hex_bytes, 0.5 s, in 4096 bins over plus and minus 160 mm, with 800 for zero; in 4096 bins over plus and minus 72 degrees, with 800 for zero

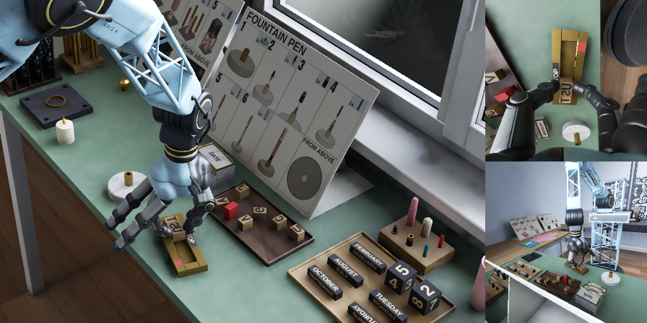R -81 1070 1159, -4 100 -2, -92 -4 -39, 21, tips 0 -23 176, 30 125 156, 0 22 178, -30 125 156. Camera 1113, 3 62 79, 100 -4 0

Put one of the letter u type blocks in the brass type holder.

800800800800800800DD48007BC819800800800800883822800800800
